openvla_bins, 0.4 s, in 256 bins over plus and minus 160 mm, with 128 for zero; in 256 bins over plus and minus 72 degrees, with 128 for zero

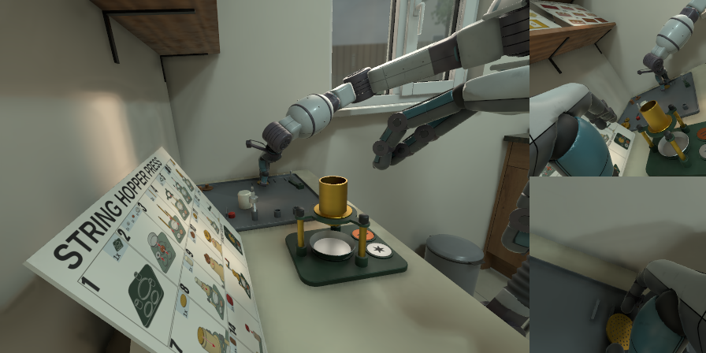R -11 29 1024, -12 94 31, -6 -31 95, 29, tips 24 24 133, 24 93 135, 8 54 93. L 206 15 268, -21 76 61, 57 60 -56, 119, tips 21 14 152, 30 -130 154, 6 -130 154. Base. Camera 344, -7 -95 -30

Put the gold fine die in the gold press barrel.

127 128 128 128 128 128 56 128 131 128 129 125 129 128 128 128 128 128 128 128 128 128 255 128 128 128 128 128 128 128 128 128 128 128 128
